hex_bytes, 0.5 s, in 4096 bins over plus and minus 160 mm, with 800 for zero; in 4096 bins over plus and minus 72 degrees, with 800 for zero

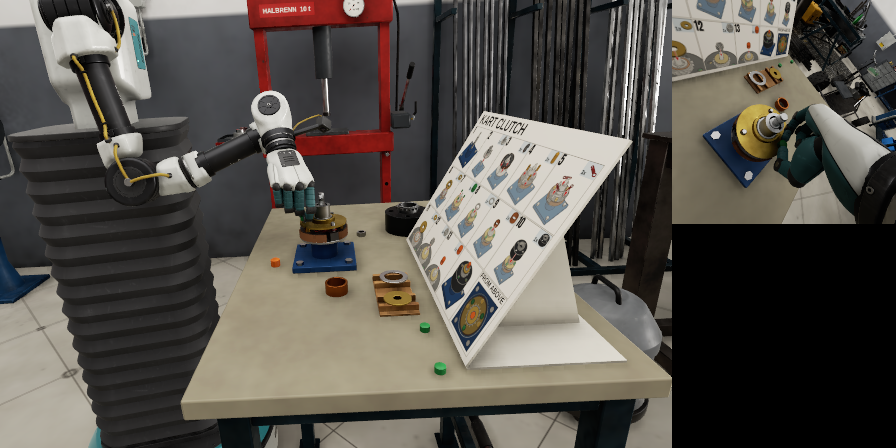R -77 251 758, 0 100 0, 36 0 -93, 2, tips 17 34 106, 20 57 109, 6 45 63, -10 42 56, -22 42 51. Base. Camera 1185, -2 32 95, 100 5 0

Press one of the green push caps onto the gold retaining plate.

7F380084F800800800FEF800800800800800800800800800800800800800800800800800800
